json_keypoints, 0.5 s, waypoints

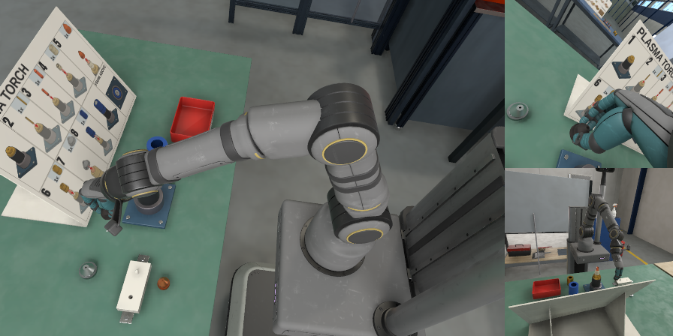R 547 19 124, -2 2 -100, 94 -33 -2, 14, tips 13 23 105, 17 50 106, 3 50 105. Base. Camera 304 345 815, -5 -57 -82, -99 -9 12
{"arm": {"points": [549.0, 16.8, 243.9, 531.0, 24.3, 124.2, 563.0, 13.1, 123.5], "thumb": [12.9, 23.3, 104.7], "index": [17.1, 49.6, 105.7], "middle": [3.4, 50.0, 104.8]}, "base": [0.0, 0.0, 0.000]}

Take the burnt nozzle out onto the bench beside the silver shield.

{"arm": {"points": [560.2, 35.6, 157.9, 553.9, 44.1, 37.9, 565.3, 27.7, 37.8], "thumb": [14.8, 35.5, 101.6], "index": [16.7, 39.7, 102.1], "middle": [3.6, 47.7, 103.9]}, "base": [0.0, -0.1, 0.000]}
